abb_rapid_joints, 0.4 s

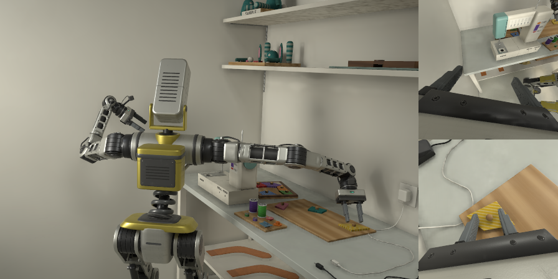R joints 82 101 -106 53 -106 92 124, 45 -767 45, -61 -11 -79, -18 98 0, 43. L joints 63 44 -12 90 -80 100 -46, 489 238 317, 28 -77 -57, -96 -18 -23, 110. Torso joints 321. Base. Camera -1688 -405 646, 98 13 -17, 14 -99 3
T_ROB_R: MoveAbsJ [81.8,100.8,-106.3,52.8,-106.2,92.2,123.5], vmax, fine, tool0;
T_ROB_R: g_MoveTo 43.3;
T_ROB_L: MoveAbsJ [62.5,44.2,-11.9,90.0,-80.0,100.3,-46.4], vmax, fine, tool0;
T_ROB_L: g_MoveTo 110.0;
Set_torso [320.7];
Set_base [0.0,0.0,0.0];

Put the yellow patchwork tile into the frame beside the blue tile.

T_ROB_R: MoveAbsJ [81.2,100.1,-109.1,52.0,-103.7,89.6,124.4], vmax, fine, tool0;
Set_base [-0.1,0.0,0.0];
